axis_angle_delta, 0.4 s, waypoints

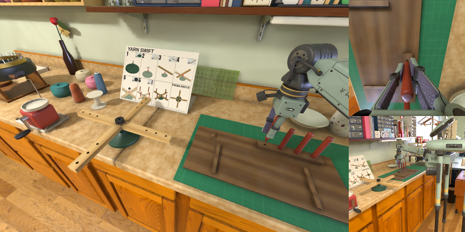R 707 -138 96, 0 0 -100, 100 1 0, 14. Base. Camera 236 33 447, 74 30 -61, 38 -93 0

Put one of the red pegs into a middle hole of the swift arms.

position: -1.4 7.3 3.8; rotation: 0.11 -0.32 -0.94 0.2; gripper: 0.8
base: 0.0 0.0 0.0
